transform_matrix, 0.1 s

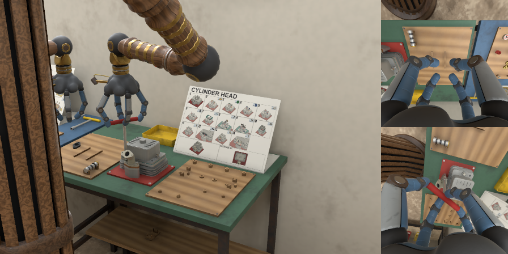R 401 258 225, 0 -1 -100, 98 -21 0, 103, tips 0 -61 178, 15 0 178, 0 62 178, -13 0 178. L 312 530 190, 0 0 -100, -91 42 0, 42, tips 0 31 179, 31 0 179, 0 -30 179, -31 0 179. Base. Camera -438 -1083 807, 61 70 -36, 75 -66 0
right matrix: 0.208 0.978 -0.002 0.401 0.978 -0.208 -0.008 0.258 -0.008 0.000 -1.000 0.225; gripper: 0.103; thumb: 0.000 -0.061 0.178; index: 0.015 0.000 0.178; middle: 0.000 0.062 0.178; ring: -0.013 0.000 0.178
left matrix: -0.422 -0.907 -0.001 0.312 -0.907 0.422 -0.001 0.530 0.001 0.001 -1.000 0.190; gripper: 0.042; thumb: 0.000 0.031 0.179; index: 0.031 0.000 0.179; middle: 0.000 -0.030 0.179; ring: -0.031 0.000 0.179
base: 0.000 0.000 0.000

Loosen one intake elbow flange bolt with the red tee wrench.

right matrix: 0.615 0.789 -0.001 0.401 0.789 -0.615 -0.001 0.258 -0.002 0.000 -1.000 0.225; gripper: 0.088; thumb: 0.001 -0.032 0.170; index: -0.021 0.000 0.151; middle: 0.001 0.020 0.164; ring: 0.019 -0.001 0.154
left matrix: -0.422 -0.907 -0.001 0.313 -0.907 0.422 -0.001 0.530 0.001 0.001 -1.000 0.190; index: 0.031 -0.001 0.179
